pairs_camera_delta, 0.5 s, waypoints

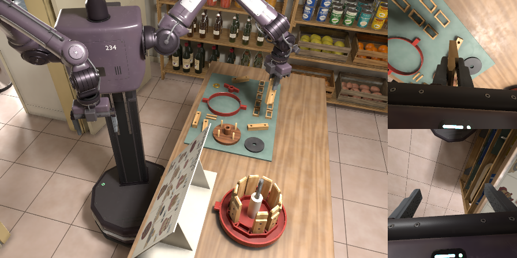R -331 2 1080, -2 72 70, 99 -9 12, 110. L 329 -181 1310, -1 72 70, 44 63 -64, 15. Base. Camera 1856, 2 -72 -70

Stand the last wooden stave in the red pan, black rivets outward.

R: position x=+0 y=+0 z=+0 | L: position x=-60 y=+102 z=-152 rotation rx=-0.6 ry=+24.7 rz=+24.4 grip=-15 | base forward=+0 left=+0 turn_left=+0.0
